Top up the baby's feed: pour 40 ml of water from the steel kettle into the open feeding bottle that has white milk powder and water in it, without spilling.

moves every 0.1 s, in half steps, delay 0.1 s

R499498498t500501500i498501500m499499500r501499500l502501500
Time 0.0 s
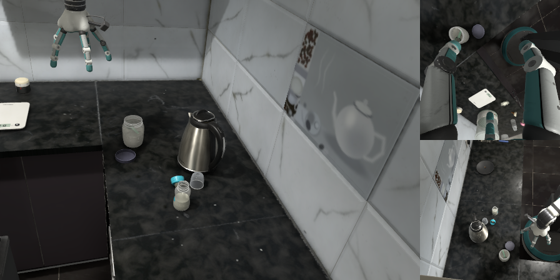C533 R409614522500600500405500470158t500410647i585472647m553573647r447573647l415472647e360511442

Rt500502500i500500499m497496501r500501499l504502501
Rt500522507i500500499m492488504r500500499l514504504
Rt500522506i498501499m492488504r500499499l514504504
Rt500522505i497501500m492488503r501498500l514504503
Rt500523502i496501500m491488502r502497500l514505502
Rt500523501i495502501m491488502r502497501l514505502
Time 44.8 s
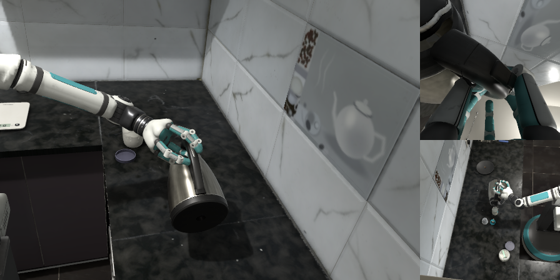C533 R507643447588520458488422438039t500493641i526487645m515519652r470539648l490497646e367590432

hold
hold
hold
hold
hold
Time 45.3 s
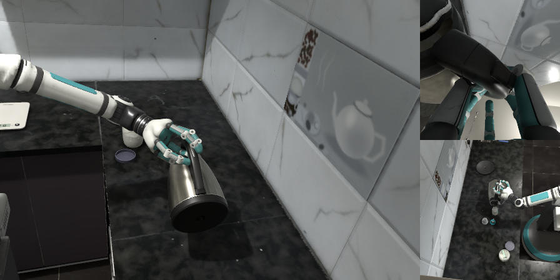C533 R507643447588520458488422438039t500493641i526487645m515519652r470539648l490497646e367590432

hold
R497496493502500499500
R500498487506500500500
R501498485509500501500
R501498487509502501500
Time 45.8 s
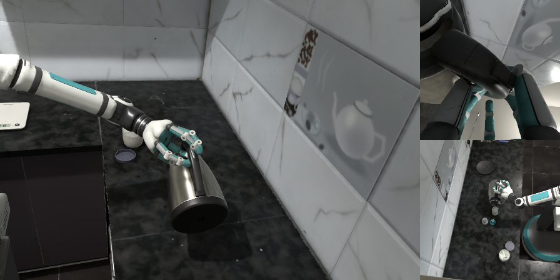C533 R507644445588522458489424436039t500493641i526487645m515519652r470539648l490497646e366590431

R499496492504500500500
hold
hold
hold
hold
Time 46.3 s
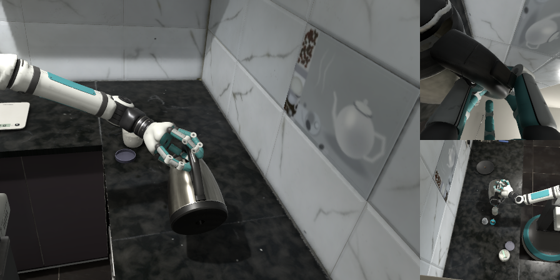C533 R507644443588526459490427432038t500493641i526487645m515519652r470539648l490497646e366590431

hold
hold
hold
hold
hold
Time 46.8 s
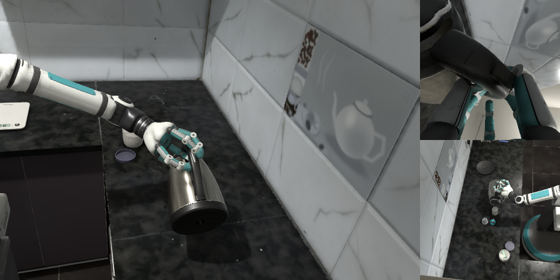C533 R507644443588526459490427432038t500493641i526487645m515519652r470539648l490497646e366590431

hold
hold
hold
hold
hold
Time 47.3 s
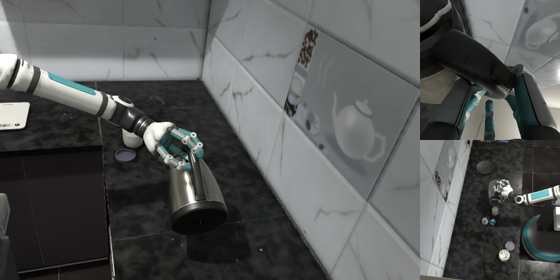C533 R507644443588526459490427432038t500493641i526487645m515519652r470539648l490497646e366590431

R495492504497500497500
R494492507492500496500
R493492511490500497500
R493490511490500495500
R493490511490500495500
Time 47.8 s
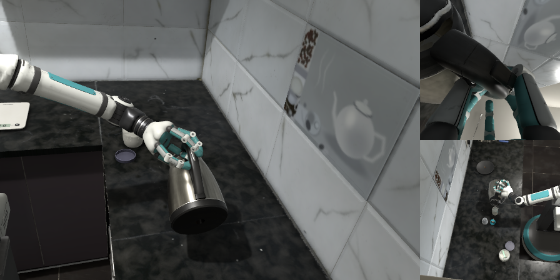C533 R507644445588524458489425434038t500493641i526487645m515519652r470539648l490497646e366590431

R495492508490502497500
hold
R496492501497500497500
hold
hold
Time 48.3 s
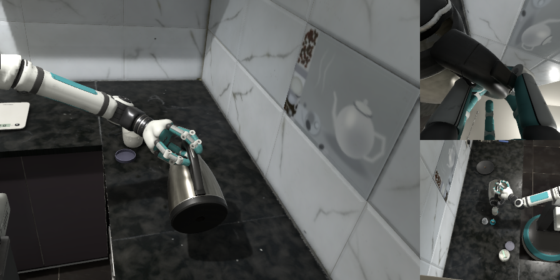C533 R506644446588520457488422438039t500493641i526487645m515519652r470539648l490496647e367590432

hold
hold
hold
hold
hold
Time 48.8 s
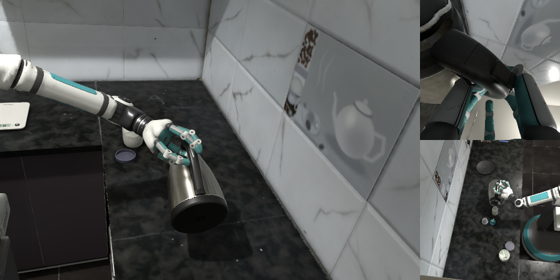C533 R506643446588520457488422438039t500493641i526487645m515519652r470539648l490496647e367590432

hold
hold
hold
hold
hold
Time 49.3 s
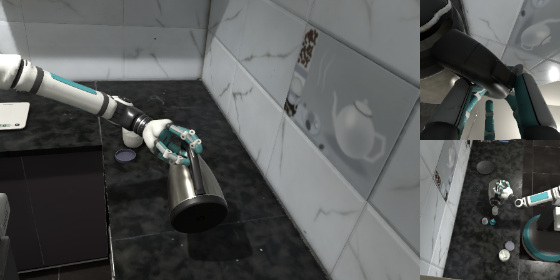C533 R506643446588520457488422438039t500493641i526487645m515519652r470539648l490496647e367590432

hold
hold
hold
hold
hold
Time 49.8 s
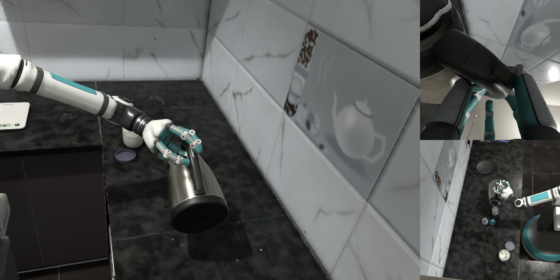C533 R506643446588520457488422438039t500493641i526487645m515519652r470539648l490496647e367590432

hold
hold
hold
hold
R496492500495500498500
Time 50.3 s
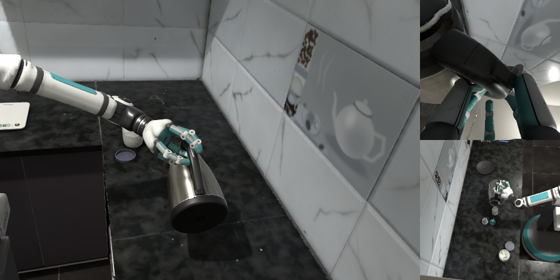C533 R506643446588520457488422438039t500493641i526487645m515519652r470539648l490496647e367590432

hold
R496492501
hold
hold
hold
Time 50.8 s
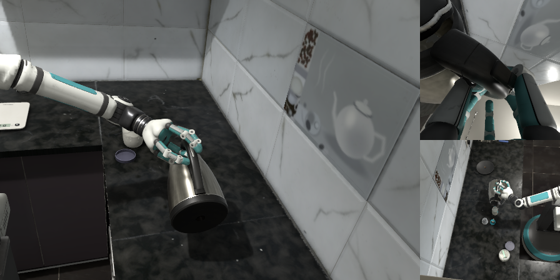C533 R506643446588519457487422439039t500493641i526487645m515519652r470539648l490496647e367590432

hold
hold
hold
hold
hold
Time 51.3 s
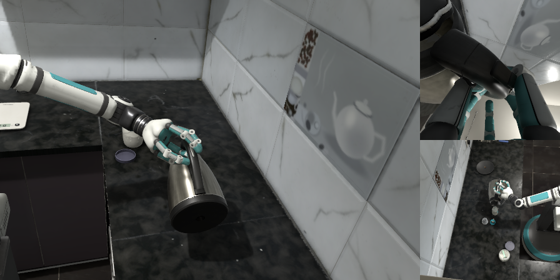C533 R506643446588519457487422439039t500493641i526487645m515519652r470539648l490496647e367590432

hold
hold
hold
hold
hold
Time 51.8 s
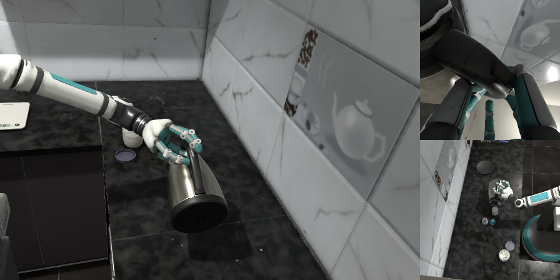C533 R506643446588519457487422439039t500493641i526487645m515519652r470539648l490496647e367590432

hold
hold
hold
hold
hold
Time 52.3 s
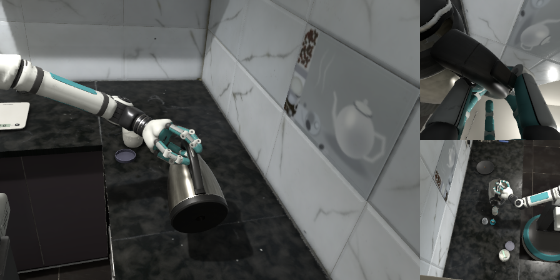C533 R506643446588519457487422439039t500493641i526487645m515519652r470539648l490496647e367590432

hold
hold
hold
hold
hold
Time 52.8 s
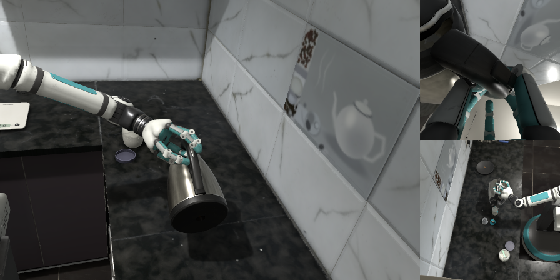C533 R506643446588519457487422439039t500493641i526487645m515519652r470539648l490496647e367590432

hold
R498496494502500499500
R500498487506500500500
R502500482507500502500
R502498482507500502500
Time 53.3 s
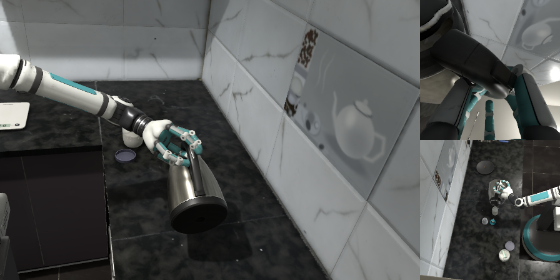C533 R506644445588521457488424437039t500493641i526487645m515519652r470539648l490496647e367590432

R500494483509500501500
R500488483509500501500
R501484480510500503500
R503484480511500502500
R503486480511500502500
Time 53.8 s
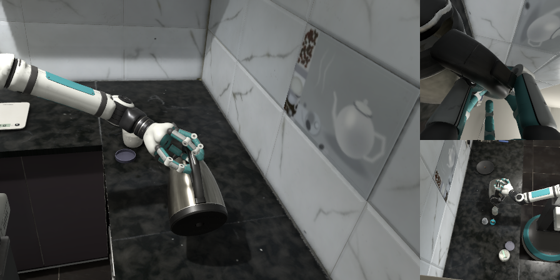C533 R508644440587529460490430429038t500493641i526487645m515519652r470539648l490497646e365590430

R501486485509500501500
R499488492
hold
hold
R494494502500500500500
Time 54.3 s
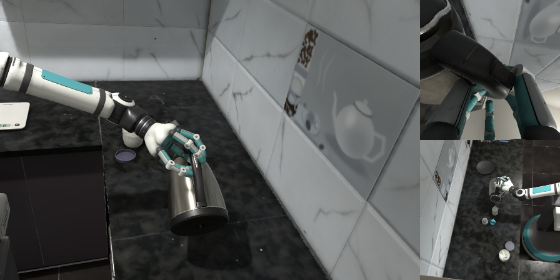C533 R509642436587533462491435424038t500493641i526487645m515520652r470539648l490497646e363589428

hold
hold
R496492506497500497500
R495494510494500496500
R494496513492500496500
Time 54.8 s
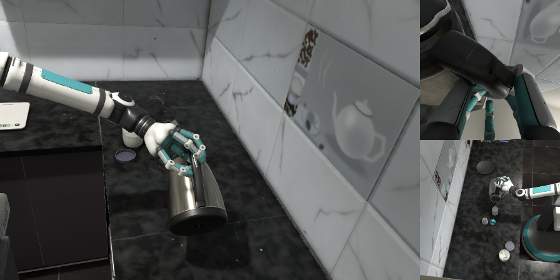C533 R509642437587533462491435424038t500493641i526486645m515520652r470539648l490497646e363589428

R494496513490500497500
R493496515488500496500
R492496520486500497500
R492496520486500497500
R492496520487500494500
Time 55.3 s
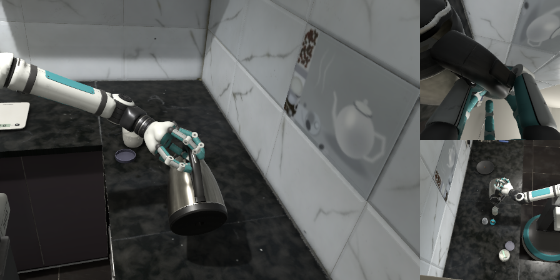C533 R508643441587528459490429430038t500493641i526487645m515520652r470539648l490497646e365590430

R492496518487500494500m497496499
R493496515488500496500m496495498
R495498515490500497500t500512489m496494498
R493498511492500496500m496495498
hold
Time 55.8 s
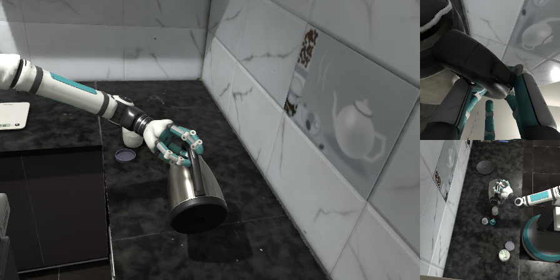C533 R507643446588521457488423438038t500493641i526487645m515519652r470539648l490496647e367590432

R496492501m497497499
hold
R497494499496500500500
hold
hold
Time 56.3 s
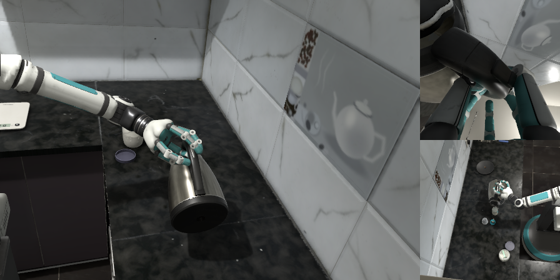C533 R507644446588520457488422439038t500492641i526487645m514518653r470539648l490495647e367591432

hold
hold
hold
hold
hold
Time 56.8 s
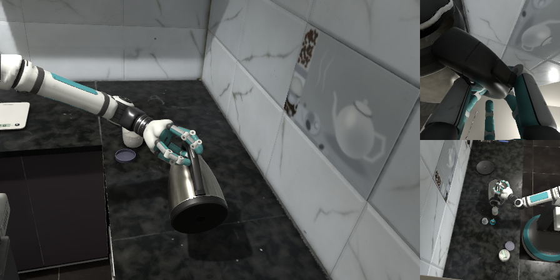C533 R507644446588520457488422439038t500492641i526487645m514518653r470539648l490495647e367591432

hold
hold
hold
hold
hold
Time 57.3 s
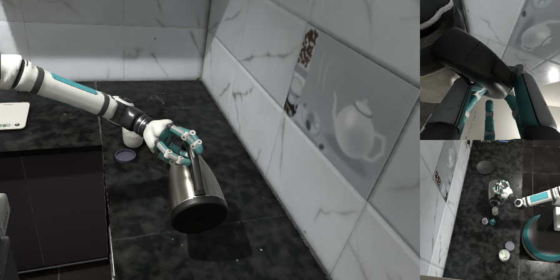C533 R507644446588520457488422439038t500492641i526487645m514518653r470539648l490495647e367591432

hold
hold
hold
hold
hold
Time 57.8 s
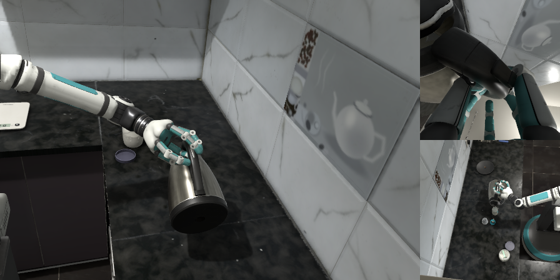C533 R507644446588520457488422439038t500492641i526487645m514518653r470539648l490495647e367591432

hold
hold
hold
hold
hold
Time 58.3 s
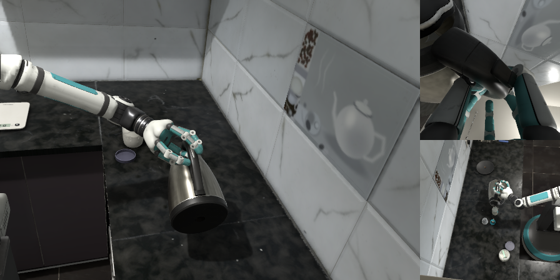C533 R507644446588520457488422439038t500492641i526487645m514518653r470539648l490495647e367591432

R493492498497500497500
R490492497
R493492498
hold
hold
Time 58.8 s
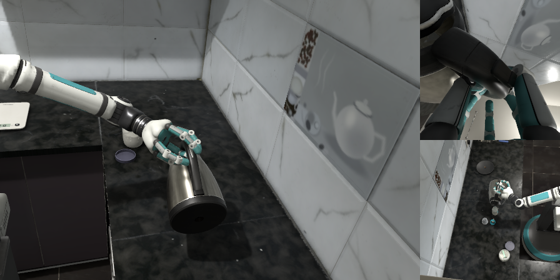C533 R506643446588520457488421439038t500492641i526487645m514518653r470539648l490495647e367590432

hold
hold
hold
hold
hold
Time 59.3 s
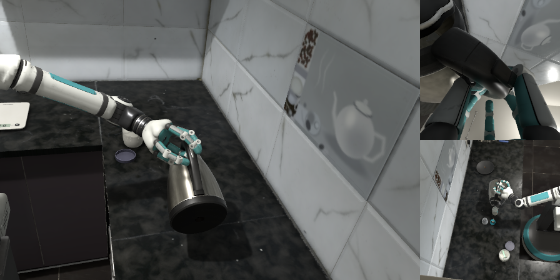C533 R506643446588520457488421439038t500492641i526487645m514518653r470539648l490495647e367590432

hold
hold
hold
hold
hold
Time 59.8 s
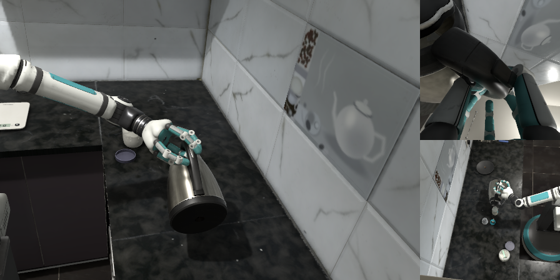C533 R506643446588520457488421439038t500492641i526487645m514518653r470539648l490495647e367590432

hold
hold
R496492501495500498500
hold
hold
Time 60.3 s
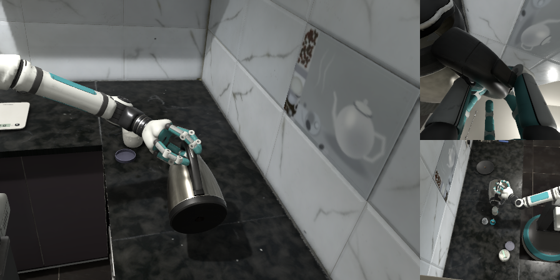C533 R506643446588519457488421440038t500492641i526487645m514518653r470539648l490495647e367590432

hold
hold
hold
hold
hold
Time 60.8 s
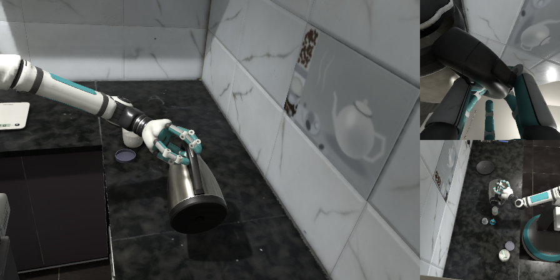C533 R506643446588519457488421440038t500492641i526487645m514518653r470539648l490495647e367590432

hold
hold
hold
hold
hold
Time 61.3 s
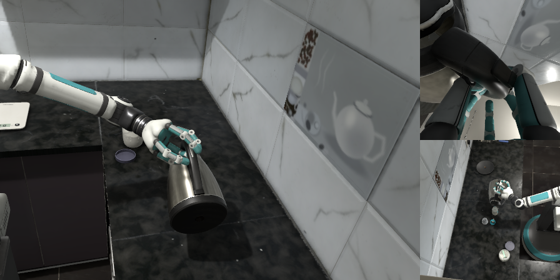C533 R506643446588519457488421440038t500492641i526487645m514518653r470539648l490495647e367590432

hold
hold
hold
hold
hold
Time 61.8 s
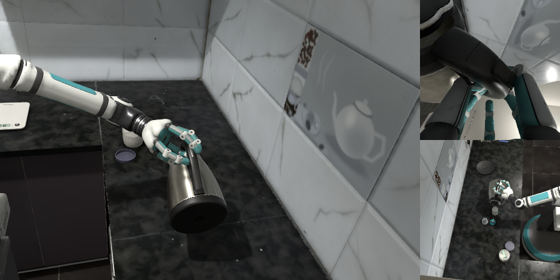C533 R506643446588519457488421440038t500492641i526487645m514518653r470539648l490495647e367590432

hold
hold
hold
hold
hold
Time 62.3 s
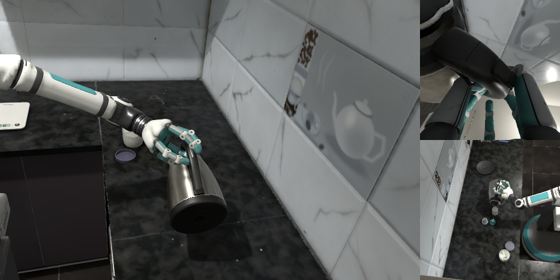C533 R506643446588519457488421440038t500492641i526487645m514518653r470539648l490495647e367590432

hold
hold
hold
R499496492502500499500
R501498487506500500500
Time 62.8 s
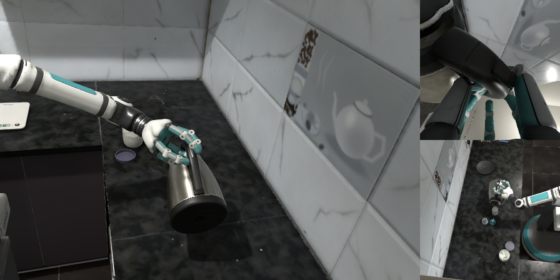C533 R506643446588519457488421440038t500492641i526487645m514518653r470539648l490495647e367590432

R500500483509500501500
R500498483509500501500
R500494483509500501500
R501488485509500501500
R501484480510500503500
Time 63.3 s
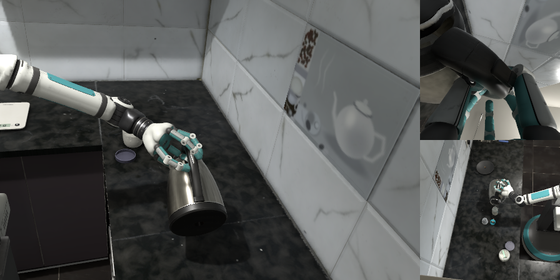C533 R507645442587525459489427433038t500492641i526487645m514518653r470539648l490495647e365590430

R502484478511500502500
R503486480511500502500
R501486485509500501500
R497488493
R497492497502500499500
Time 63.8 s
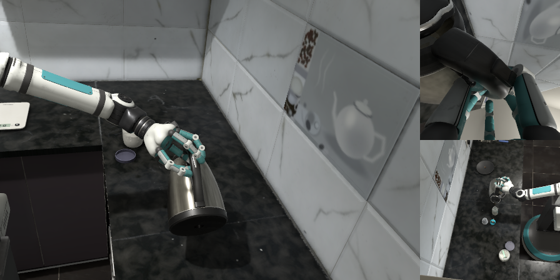C533 R508643437587532462492434425038t500492641i526487645m514518653r470539648l490496647e363589428

R496494501
hold
hold
Rt500512489
R496490501
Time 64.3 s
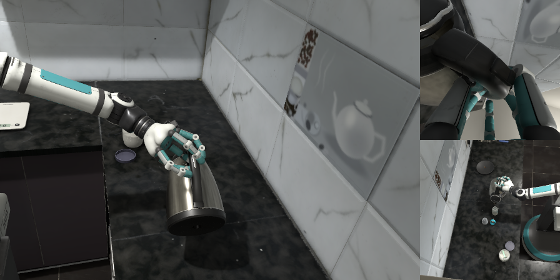C533 R508642436586533462492435424038t500492640i526486645m514519653r470539648l490496647e363589428

R496484500e497490499
R496474500t500511490m497496498e498478501
R496464501e500468500
R496456501e500462500
R496446501e497458499
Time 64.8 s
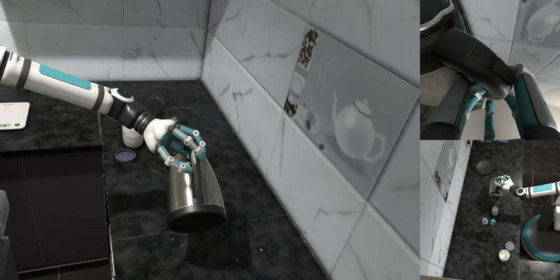C533 R508638436587533462492435424037t500492639i526486645m513518652r470539648l490496646e363585428

R496440500e496458500
R496444500e497460499
R496454501e500460500
R498458501e500460500
R496456501e500460500
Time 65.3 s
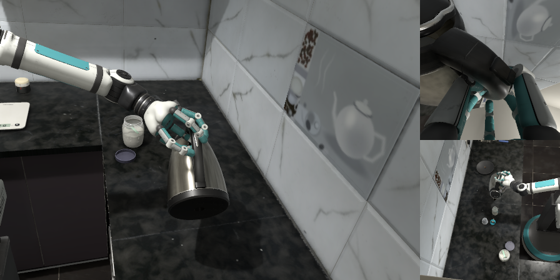C533 R508625436587533462492435424037t500492639i526486645m513518652r470539648l490496646e362574428

R496452501e497460499
R496452501e498460501
R496456500e500460500
R496456500e500460500
R496454501e498460501
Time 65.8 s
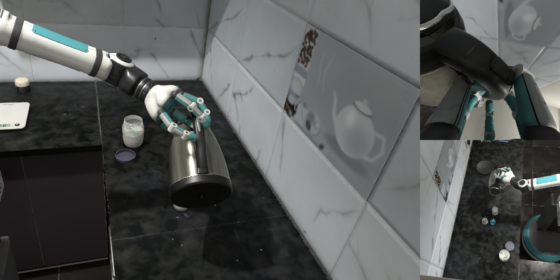C533 R508614436587533462492435424037t500492639i526486645m513518652r470539648l490496646e362563428

R496454501e500460500
R496454501e500460500
R496456501e500460500
R496454500e497460499
R496452500e497460499
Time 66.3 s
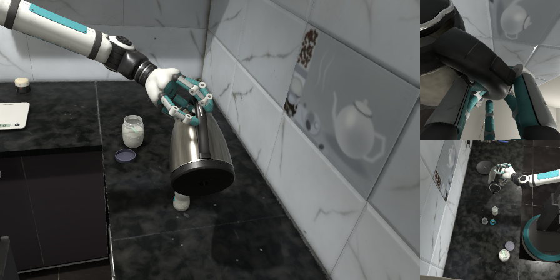C533 R509603436587533462492435424037t500492639i526486645m513518652r470539648l490496646e362552428

R496454501e498460501
R496454501e500460500
R496456501e500460500
R496460500e500460500
R494470500e503464501
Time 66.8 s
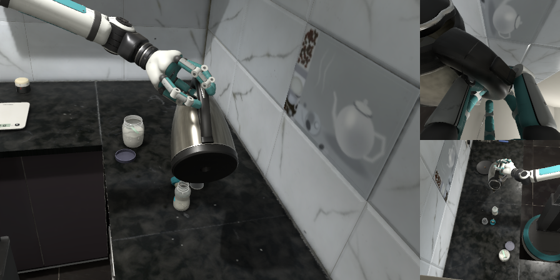C533 R509592436587533462492435424037t500492639i526486645m513518652r470539648l490496646e362540428

R496480501e503480501
R496490501
hold
hold
hold
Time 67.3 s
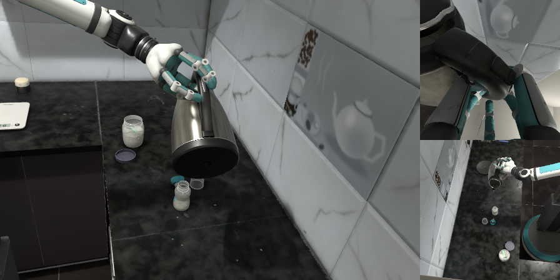C533 R509589436586533462492435424037t500492639i526486645m513518652r470539648l490496646e363536428

hold
R495494510
R493496522
R491498533
R490500542499498498500
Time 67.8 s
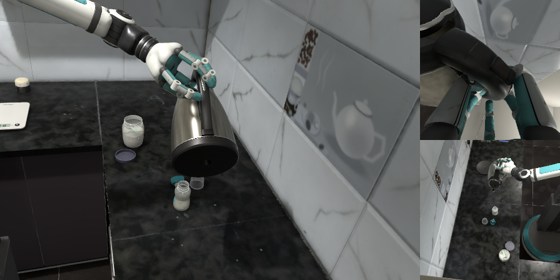C533 R508589438587533462492435424037t500492639i526486645m513518652r470539648l490497646e363536428

R490504553
R489508562500496500500
R488512575498494501500
R486516582498492501500
R487520584500490500500
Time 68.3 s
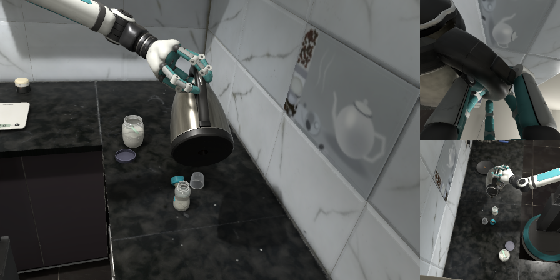C533 R506593454588533465494435424037t500493639i526486645m513517652r470539648l490497646e366537432

R486520582500488500500
R485522580498488501500
R485524580500488500500
R485526580500486500500
R485526578498486501500
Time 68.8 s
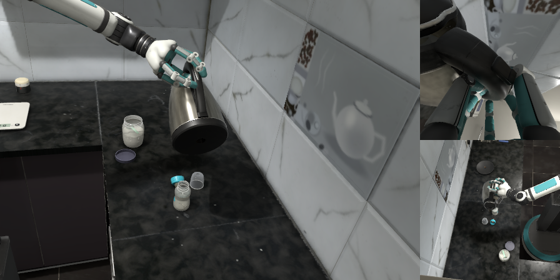C533 R504601478590534474503435424037t500492639i526487645m513517652r470539648l490497646e371539439

R486530578499486503500
R486532578501486502500
R486532576500486500500
R485532574500486500500
R487536573500484500500
